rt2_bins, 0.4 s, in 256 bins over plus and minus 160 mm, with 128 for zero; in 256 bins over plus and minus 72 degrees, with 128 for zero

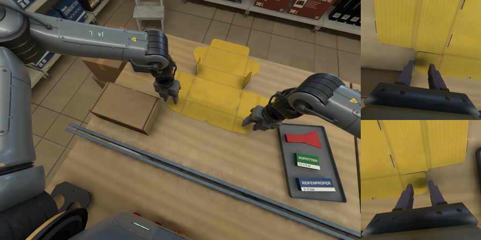R 503 -194 894, 0 11 -99, 0 -99 -11, 40. L 503 171 895, 0 -10 -99, -1 -99 10, 40. Base. Camera 212 19 1466, 34 12 -93, 34 -94 0

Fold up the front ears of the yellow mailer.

0 128 128 118 128 128 128 146 127 127 117 128 128 128 147 128 128 128
